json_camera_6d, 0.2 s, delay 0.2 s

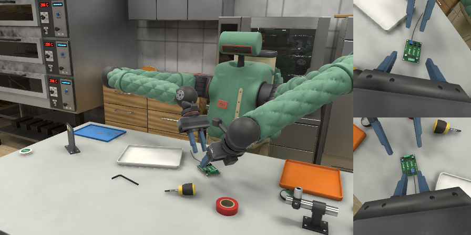R 84 114 1037, 23 93 -30, -92 10 -37, 26. L 128 149 960, -28 51 81, 92 -10 38, 77. Camera 490, 1 -95 -31
{"right": {"position": [0.084, 0.114, 1.037], "rotation": [0.314, -0.358, -0.879, -0.922, 0.105, -0.372], "gripper": 0.026}, "left": {"position": [0.128, 0.149, 0.960], "rotation": [-0.279, -0.852, 0.443, 0.919, -0.103, 0.380], "gripper": 0.077}}

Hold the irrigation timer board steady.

{"right": {"position": [0.085, 0.116, 1.037], "rotation": [0.314, -0.357, -0.880, -0.922, 0.104, -0.372], "gripper": 0.026}, "left": {"position": [0.128, 0.150, 0.962], "rotation": [-0.278, -0.851, 0.446, 0.922, -0.106, 0.372], "gripper": 0.077}}
